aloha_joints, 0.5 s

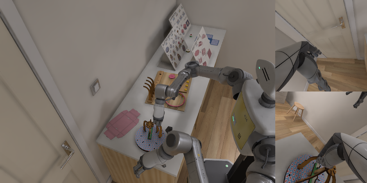R joints 37 55 -42 125 78 -60 -23, 535 -132 188, 11 10 -99, 10 99 11, 0, tips 17 43 134, 18 57 135, 7 49 68, -11 46 60. L joints 70 72 -50 137 65 -100 92, 569 249 414, 0 0 -100, -96 -29 0, 104, tips 9 10 133, 25 -112 135, 6 -113 135, -11 -113 131. Torso joints 803. Base. Camera 531 625 1310, 11 -68 -73, -99 -8 -7
[1.225, 1.254, -0.877, 2.389, 1.134, -1.753, 1.610, 1.00, 0.009, 0.010, 0.133, 0.025, -0.112, 0.135, 0.006, -0.113, 0.135, -0.011, -0.113, 0.131, 0.646, 0.965, -0.727, 2.190, 1.365, -1.043, -0.397, 0.00, 0.017, 0.043, 0.134, 0.018, 0.057, 0.135, 0.007, 0.049, 0.068, -0.011, 0.046, 0.060, 0.803, 0.000, 0.000, 0.000]

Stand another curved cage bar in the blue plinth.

[1.225, 1.254, -0.877, 2.389, 1.134, -1.753, 1.611, 1.00, 0.009, 0.010, 0.133, 0.025, -0.112, 0.135, 0.006, -0.113, 0.135, -0.011, -0.113, 0.131, 0.651, 0.957, -0.737, 2.178, 1.367, -1.049, -0.414, 0.00, 0.020, 0.070, 0.121, 0.024, 0.030, 0.122, 0.007, 0.048, 0.068, -0.011, 0.046, 0.060, 0.803, 0.000, 0.000, 0.000]
